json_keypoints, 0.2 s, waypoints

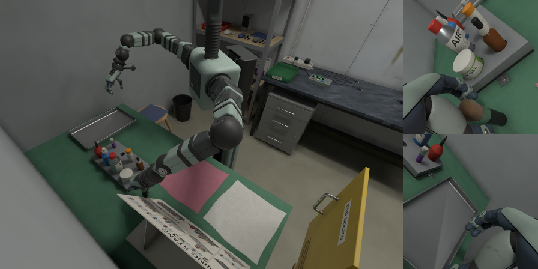R 500 -300 188, 0 0 -100, 87 49 0, 54, tips 13 6 104, 20 73 105, 6 73 105, -9 33 56. L 472 311 62, -1 1 -100, -71 71 1, 40, tips 13 -13 105, 20 -66 105, 6 -66 105, -8 -34 55. Base. Camera 435 806 801, -30 -67 -68, -93 37 4
{"right": {"points": [499.8, -300.5, 307.5, 467.5, -318.8, 187.5, 532.4, -282.2, 187.6], "thumb": [13.1, 5.8, 104.4], "index": [20.2, 72.8, 105.0], "middle": [5.8, 73.1, 104.7], "ring": [-8.7, 33.4, 55.6]}, "left": {"points": [473.1, 310.4, 182.4, 450.6, 332.4, 62.8, 492.9, 290.0, 62.1], "thumb": [12.7, -13.4, 104.6], "index": [19.7, -65.9, 105.1], "middle": [5.7, -65.7, 105.1], "ring": [-8.2, -33.7, 55.2]}, "base": [0.0, 0.0, 0.000]}

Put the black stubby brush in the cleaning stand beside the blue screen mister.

{"right": {"points": [499.3, -300.7, 307.7, 466.9, -318.9, 187.7, 532.0, -282.3, 187.8], "thumb": [13.2, 5.2, 104.3], "index": [20.2, 73.1, 104.8], "middle": [5.7, 74.0, 104.8], "ring": [-8.7, 33.3, 55.7]}, "left": {"points": [473.1, 310.2, 169.9, 454.1, 328.9, 50.1, 490.2, 292.7, 49.7], "thumb": [12.7, -17.4, 104.1], "index": [19.7, -63.2, 105.1], "middle": [5.7, -63.1, 104.6], "ring": [-8.2, -33.9, 54.7]}, "base": [-0.1, 0.0, 0.000]}
